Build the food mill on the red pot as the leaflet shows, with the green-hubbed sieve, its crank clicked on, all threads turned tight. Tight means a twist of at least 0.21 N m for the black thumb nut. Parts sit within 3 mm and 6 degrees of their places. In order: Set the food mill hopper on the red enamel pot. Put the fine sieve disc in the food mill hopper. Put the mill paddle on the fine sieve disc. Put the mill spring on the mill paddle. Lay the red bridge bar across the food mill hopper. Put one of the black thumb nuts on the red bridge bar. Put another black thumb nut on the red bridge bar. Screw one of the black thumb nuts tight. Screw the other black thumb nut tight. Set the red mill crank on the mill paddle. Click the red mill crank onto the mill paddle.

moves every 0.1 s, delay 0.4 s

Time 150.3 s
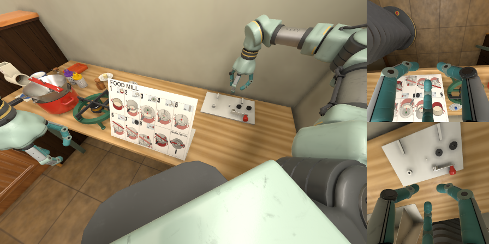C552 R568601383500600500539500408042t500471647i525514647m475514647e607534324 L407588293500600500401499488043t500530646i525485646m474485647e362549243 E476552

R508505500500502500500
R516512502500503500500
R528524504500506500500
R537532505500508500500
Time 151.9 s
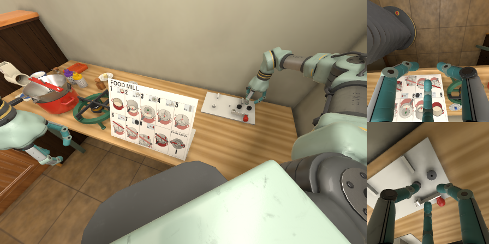C552 R602630389500600500516500401042t500471647i525514647m475514647e612549322 L408588293500600500401500488043t500530646i525485646m474485647e362550243 E476552

hold
R500498498500500500500
hold
hold
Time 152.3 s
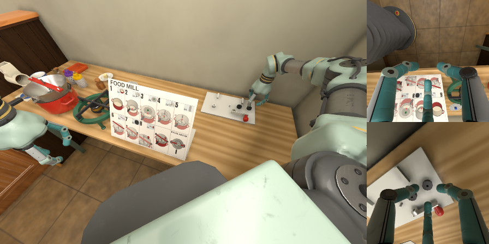C552 R605633389500600500514500401042t500471647i525514647m475514647e611550322 L408588293500600500401500488043t500530646i525485646m474485647e362550243 E476552

R499505499
R498512499
R498520499
R498523499t500501500i499500500m501500500
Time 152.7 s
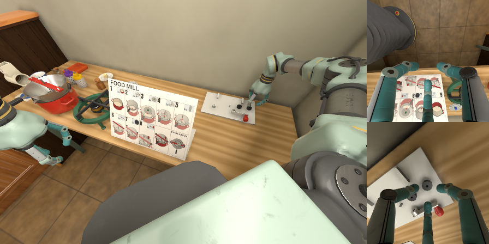C552 R605633389500600500514500401042t500471647i525514647m475514647e611550322 L408588293500600500401500488043t500530646i525485646m474485647e362550243 E476552

R498522499t500505498i495497498m505497498
R499518498t500502500i498499500m502499500
R500511498
hold
